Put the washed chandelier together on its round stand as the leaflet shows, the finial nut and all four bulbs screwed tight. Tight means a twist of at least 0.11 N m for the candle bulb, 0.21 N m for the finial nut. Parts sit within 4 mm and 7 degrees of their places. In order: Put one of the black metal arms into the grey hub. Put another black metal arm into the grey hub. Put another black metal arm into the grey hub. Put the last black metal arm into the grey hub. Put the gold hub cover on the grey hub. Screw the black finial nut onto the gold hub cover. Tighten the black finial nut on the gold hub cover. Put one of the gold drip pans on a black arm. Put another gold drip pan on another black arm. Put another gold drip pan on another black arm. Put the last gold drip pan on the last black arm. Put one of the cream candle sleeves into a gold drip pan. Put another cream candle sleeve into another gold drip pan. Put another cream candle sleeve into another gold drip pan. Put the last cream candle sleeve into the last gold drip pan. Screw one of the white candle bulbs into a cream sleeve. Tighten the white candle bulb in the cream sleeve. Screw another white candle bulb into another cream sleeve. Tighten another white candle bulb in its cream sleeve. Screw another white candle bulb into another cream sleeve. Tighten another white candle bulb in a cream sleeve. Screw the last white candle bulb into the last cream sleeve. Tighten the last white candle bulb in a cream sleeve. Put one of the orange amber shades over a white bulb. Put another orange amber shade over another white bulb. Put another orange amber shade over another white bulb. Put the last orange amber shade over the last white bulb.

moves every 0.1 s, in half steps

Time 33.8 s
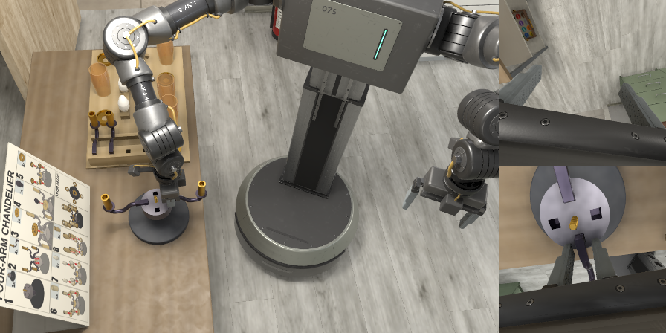C558 R466815418499600499480500598026e444713464 L613733369500600500594500466110e667652399

R502484501
R502458501
R493438516500494500504
R480438544502478501500
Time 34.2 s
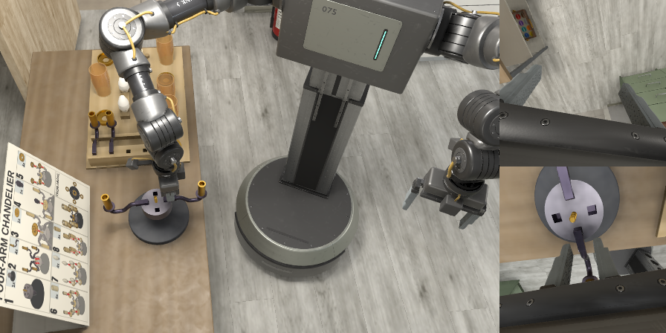C558 R466807420499600499477500597030e442709466 L613733368500600500594500466110e667652399

R465458572502460501500
R453490589501444498500
R445514594501434498500
R436522589502432501500
